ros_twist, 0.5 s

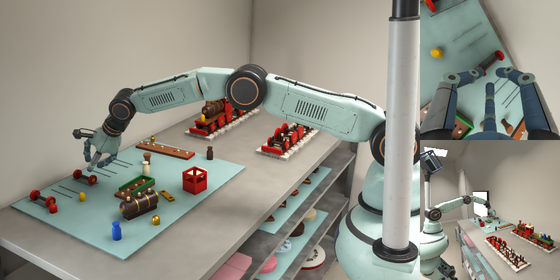R 782 231 81, 55 6 -84, 42 -88 21, 26, tips 0 -21 147, 18 11 147, -19 11 147. Base. Camera -187 1078 683, 50 -78 -39, -84 -54 1

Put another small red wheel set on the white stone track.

twist: {linear: {x: 0.000, y: 0.003, z: -0.084}, angular: {x: 0.00, y: 0.00, z: 0.02}}
gripper: {position: 0.017}
thumb: {thumb_x: 0.000, thumb_y: 0.010, thumb_z: 0.000}
index: {index_x: -0.008, index_y: -0.006, index_z: 0.000}
middle: {middle_x: 0.009, middle_y: -0.004, middle_z: 0.000}
cmd_vel: {linear: {x: 0.000, y: 0.000}, angular: {z: 0.000}}
